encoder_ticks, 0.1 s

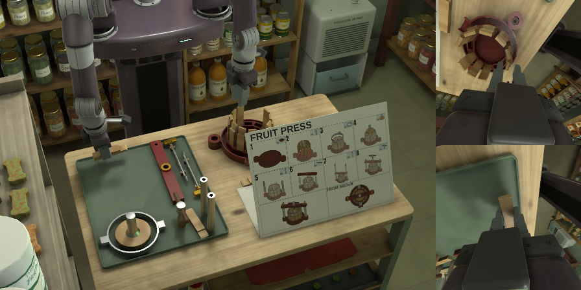R joints 15 37 37 94 10 23 65, 358 -252 940, -17 11 -98, -99 -3 17, 24. L joints 0 29 13 126 16 11 -88, 358 178 1033, 0 -5 -100, -95 -30 1, 24. Torso joints 860. Base. Camera 1648 -334 2173, -68 23 -69, 32 95 1
2214,2473,2474,3117,2157,2305,2791,24,2051,2381,2200,3486,2226,2176,1045,24,860,0,0,2048

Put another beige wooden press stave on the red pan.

2173,2430,2510,3098,2434,2360,2570,0,2070,2361,2242,3427,2477,2256,915,24,860,0,0,2048
